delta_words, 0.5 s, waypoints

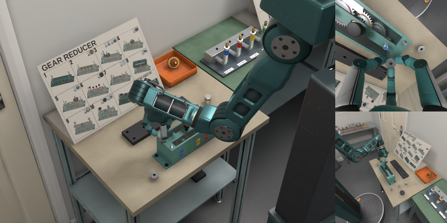R -37 1146 1044, -1 100 1, -71 0 -70, 21, tips 0 -21 151, 17 10 151, -14 8 150. Base. Camera 1243, -1 71 71, 100 1 0

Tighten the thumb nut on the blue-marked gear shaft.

R right 3 down 1 cw 1 open 7t500496500i503502500m497502500 B500500500
